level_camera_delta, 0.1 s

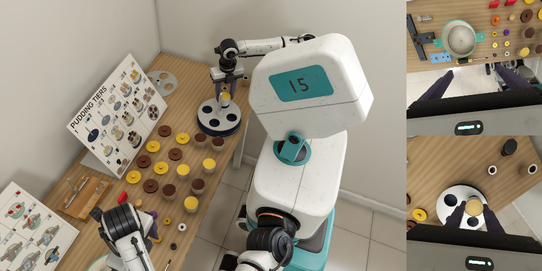R 101 1030 979, 0 100 0, 96 0 29, 51. L -157 862 239, 0 100 0, 38 0 92, 128. Base. Camera 1123, 0 80 60, 100 -1 0

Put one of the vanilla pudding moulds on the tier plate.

R501513499500500500490 B500500500
